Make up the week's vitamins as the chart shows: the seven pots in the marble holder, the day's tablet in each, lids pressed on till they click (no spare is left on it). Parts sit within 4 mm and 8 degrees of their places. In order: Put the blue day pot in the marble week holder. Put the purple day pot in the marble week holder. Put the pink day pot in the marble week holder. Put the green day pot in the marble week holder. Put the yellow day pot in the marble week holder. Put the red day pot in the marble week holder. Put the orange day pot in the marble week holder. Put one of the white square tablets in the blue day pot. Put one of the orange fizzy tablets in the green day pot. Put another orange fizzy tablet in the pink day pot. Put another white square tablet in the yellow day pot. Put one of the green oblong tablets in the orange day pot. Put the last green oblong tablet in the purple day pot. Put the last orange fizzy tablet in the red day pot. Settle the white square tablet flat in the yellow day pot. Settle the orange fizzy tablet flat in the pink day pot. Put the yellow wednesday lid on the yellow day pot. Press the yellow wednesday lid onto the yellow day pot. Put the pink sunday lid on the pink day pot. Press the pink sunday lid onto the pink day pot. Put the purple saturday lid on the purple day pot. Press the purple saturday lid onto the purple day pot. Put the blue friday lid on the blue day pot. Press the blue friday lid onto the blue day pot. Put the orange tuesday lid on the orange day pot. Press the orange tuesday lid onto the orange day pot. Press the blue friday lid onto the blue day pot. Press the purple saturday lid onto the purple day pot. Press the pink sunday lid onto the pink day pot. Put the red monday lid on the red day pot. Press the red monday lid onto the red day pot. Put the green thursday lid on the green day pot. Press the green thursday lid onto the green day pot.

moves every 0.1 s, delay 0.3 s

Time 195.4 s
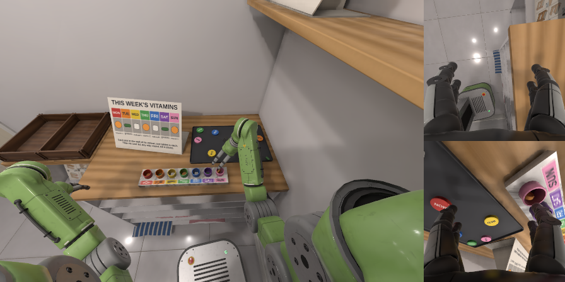C549 R517659356475595518442500419126t518426647i518574647m482574647r482426647e542636279 L360650291472596503510500599126t518574647i518426647m482426647r482574647e431623246

R501504499
R502501498
R503500497
R504500496
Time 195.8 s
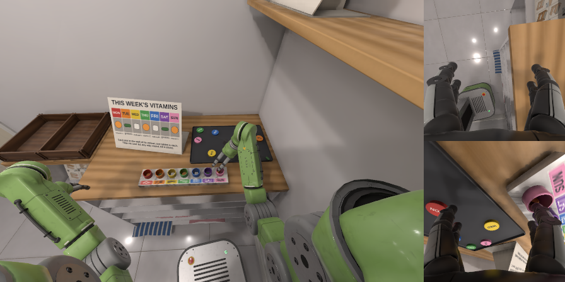C549 R517663357475595518442500419126t518426647i518574647m482574647r482426647e542638277 L360650291472596503510500599126t518574647i518426647m482426647r482574647e431623246

R505500496
R505500495
R504500496i500499500
R504500496
